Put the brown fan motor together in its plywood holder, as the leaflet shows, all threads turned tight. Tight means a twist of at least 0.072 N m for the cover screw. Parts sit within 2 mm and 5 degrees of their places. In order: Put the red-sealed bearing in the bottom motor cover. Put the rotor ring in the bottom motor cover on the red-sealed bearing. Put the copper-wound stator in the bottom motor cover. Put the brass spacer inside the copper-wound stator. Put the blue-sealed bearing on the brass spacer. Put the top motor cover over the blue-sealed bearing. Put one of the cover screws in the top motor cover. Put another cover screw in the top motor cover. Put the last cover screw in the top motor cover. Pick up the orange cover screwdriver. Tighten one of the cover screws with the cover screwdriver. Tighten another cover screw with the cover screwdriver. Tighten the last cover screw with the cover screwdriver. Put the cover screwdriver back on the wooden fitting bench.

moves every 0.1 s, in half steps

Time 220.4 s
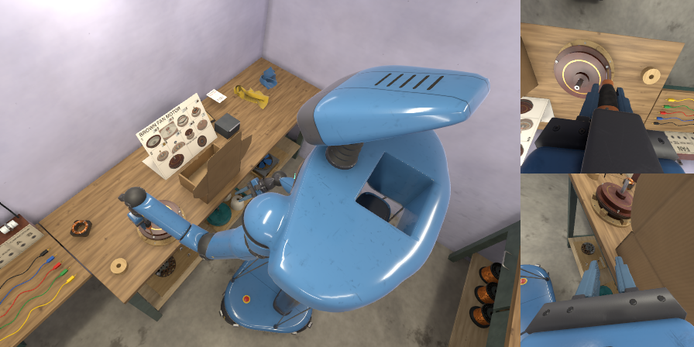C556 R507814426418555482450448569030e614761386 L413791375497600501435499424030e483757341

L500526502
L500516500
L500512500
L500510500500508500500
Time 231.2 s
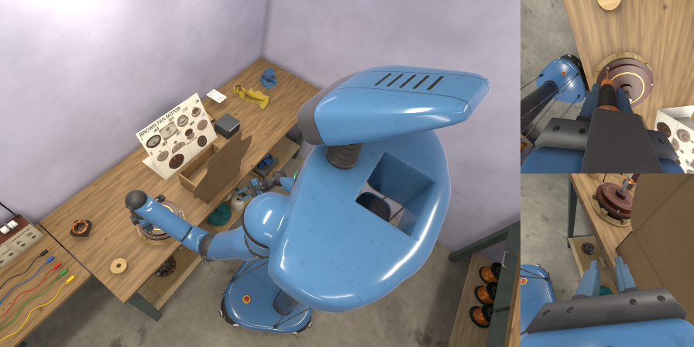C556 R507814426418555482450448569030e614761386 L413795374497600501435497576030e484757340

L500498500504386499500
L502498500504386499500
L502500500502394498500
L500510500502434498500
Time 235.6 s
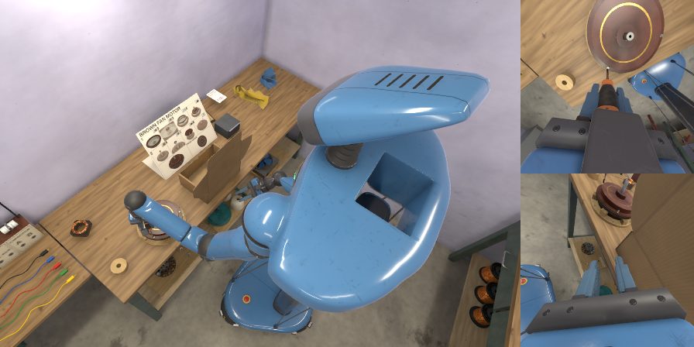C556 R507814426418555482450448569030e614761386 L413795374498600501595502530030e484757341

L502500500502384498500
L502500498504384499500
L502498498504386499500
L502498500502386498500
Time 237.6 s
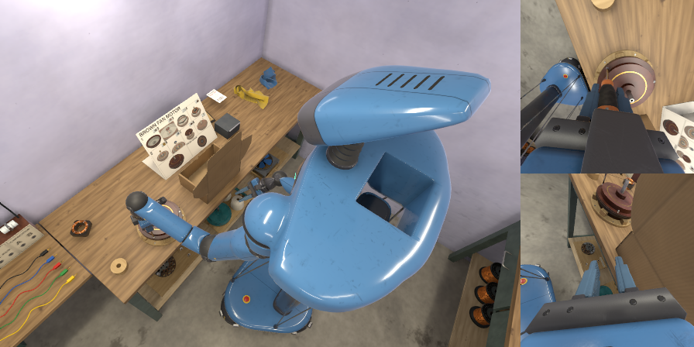C556 R507814426418555482450448569030e614761386 L413796375497600502460497592030e485758340

L500508498496618501500
L500508498496618501500
L498508498496618501500
L498508498496618501500
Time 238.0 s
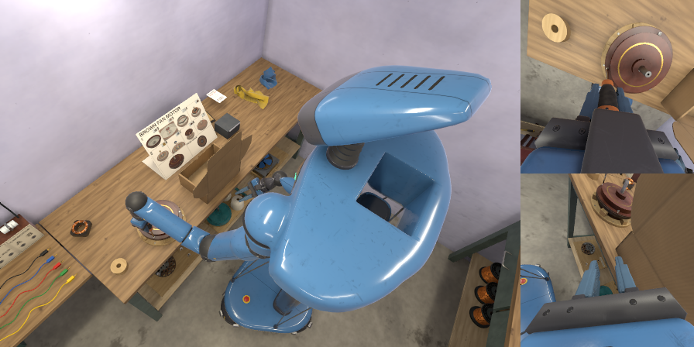C556 R507814426418555482450448569030e614761386 L413796374498600502546499589030e484758340

L498508498495618503500
L498508498495618503500
L498508500495618503500
L498508500495618503500
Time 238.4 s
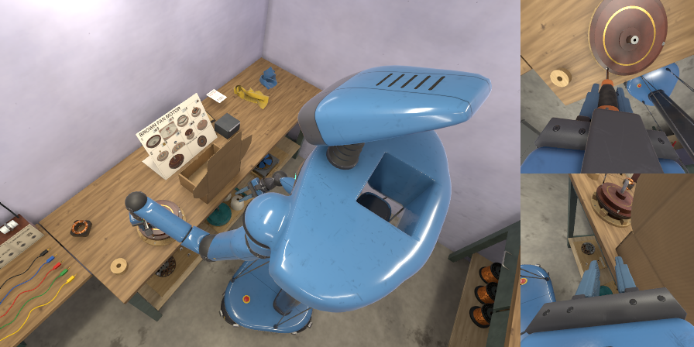C556 R507814426418555482450448569030e614761386 L413796374498600502598502521030e484758340

L498508500495618503500
L498508500495618503500
L498508500495618503500
L498508500497618504500
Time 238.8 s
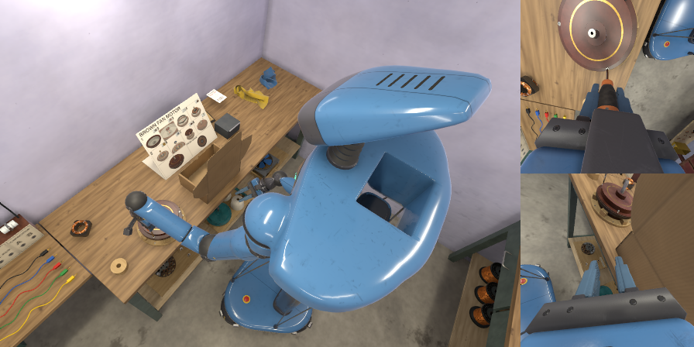C556 R507814426418555482450448569030e614761386 L413797375498600502578503437030e484757340

L498508500497618504500
L500508500497618504500
L500508500497620504500
L500508500497612504500
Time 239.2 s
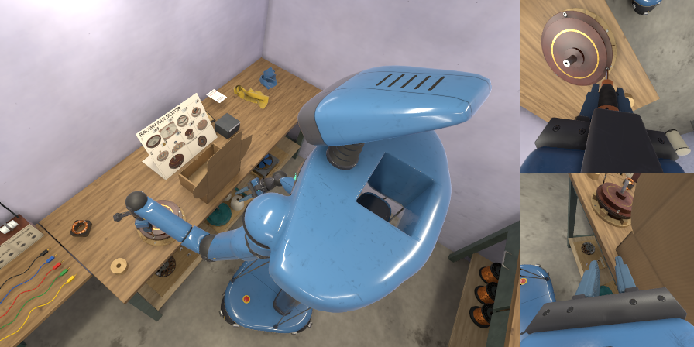C556 R507814425418555482450448569030e614761386 L413797375497600502501502400030e484758340

L500508500498570502500
hold
L498508500
hold
hold
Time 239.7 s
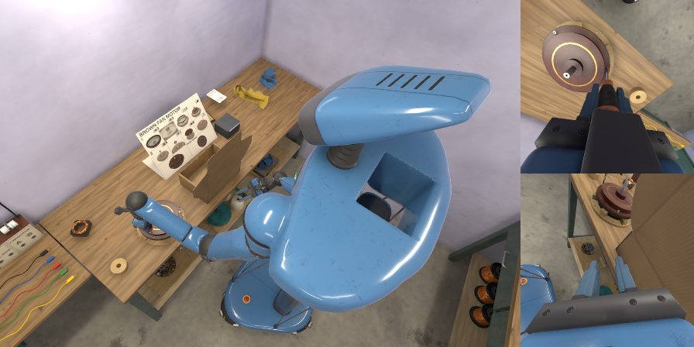C556 R507814426418555482450448569030e614761386 L413797375497600502481501402030e484758340

L500498500500492500500
L500490500500478500500
L498488500502440498500
L498494500502404498500
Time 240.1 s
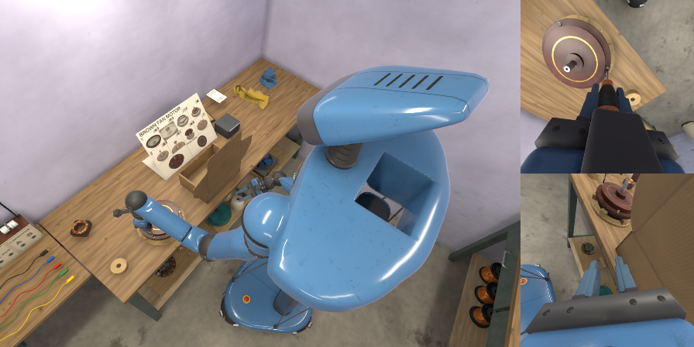C556 R507814426418555482450448569030e614761386 L413795375497600502504502400030e484758340

L500498500502390498500
L500498500502386498500
L500498500502386498500
L500498498502386498500
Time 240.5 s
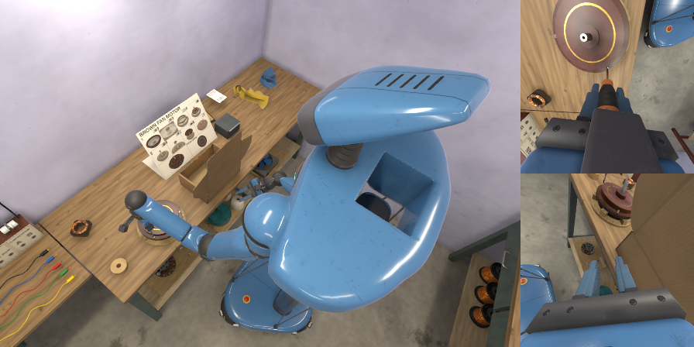C556 R507814426418555482450448569030e614761386 L413795375497600501578503438030e484757341

L500500498504386499500
L500500498504384499500
L500498498502386498500
L500498500503386496500
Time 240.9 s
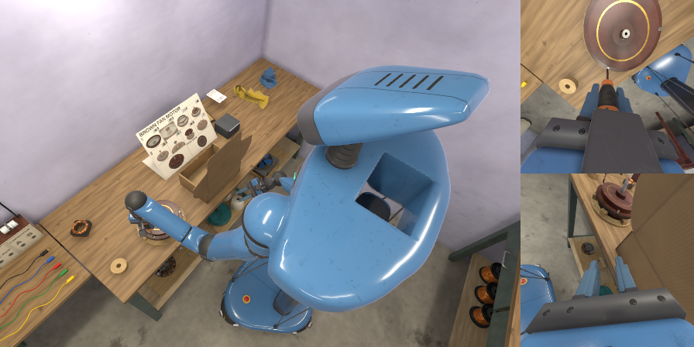C556 R507814426418555482450448569030e614761386 L413795374497600501598503520030e484757340

L502500500505386497500
L502500500504386499500
L500500500502386498500
L500498498502386498500
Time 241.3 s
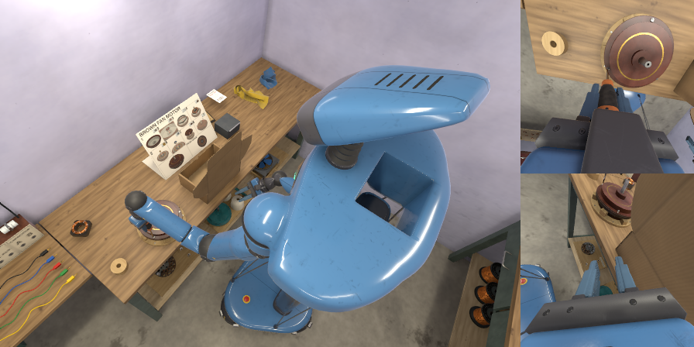C556 R507814426418555482450448569030e614761386 L413795374497600502548500588030e484757340

L502498498502384498500
L502500500504384499500
L502500500504386499500
L502498500502386498500
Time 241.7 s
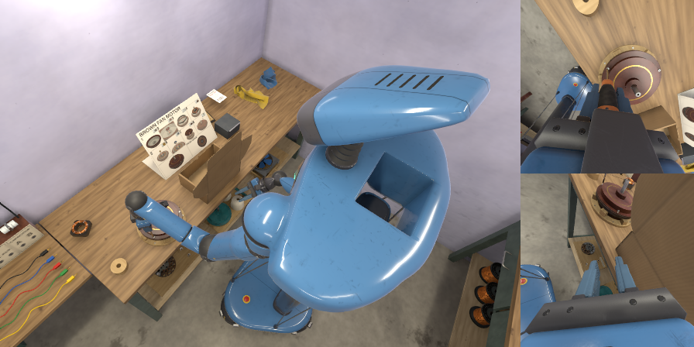C556 R507814426418555482450448569030e614761386 L413795374497600502463497593030e484758340

L502498500503386496500
L500498502504386499500
L500500500504386499500
L502502500502392498500
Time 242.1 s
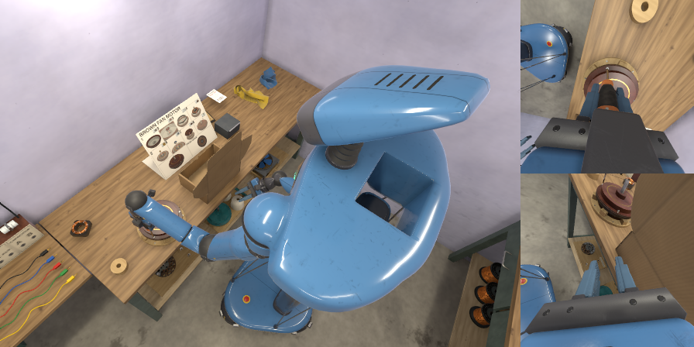C556 R507814426418555482450448569030e614761386 L413795374497600502405497532030e484758340

L500508500502434498500
L500516500500486500500
L500512500498546502500
L502510498498592502500
